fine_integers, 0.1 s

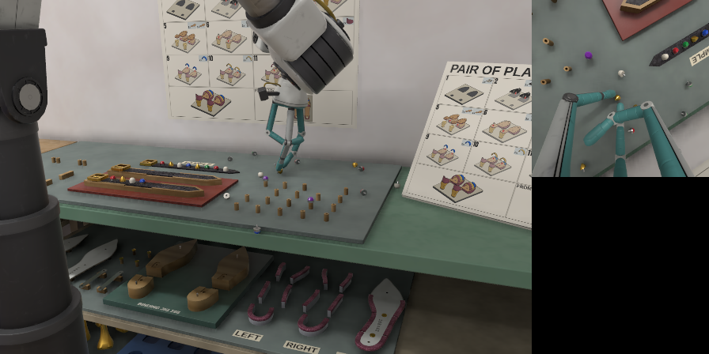R 608 -162 35, 0 21 -98, 86 50 10, 39, tips 0 -17 199, -38 -22 123, -15 9 200. Base. Camera -457 -574 361, 88 37 -30, 38 -93 -3
60822,-16247,3517,-15007,-26244,-2719,3941,0,-1730,19950,-3786,-2166,12261,-1511,864,19998,0,0,0

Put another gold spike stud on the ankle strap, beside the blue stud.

60825,-16087,2624,-15014,-26237,-2788,3953,0,-1748,19940,-3788,-2160,12307,-1535,884,20007,1,-16,-2
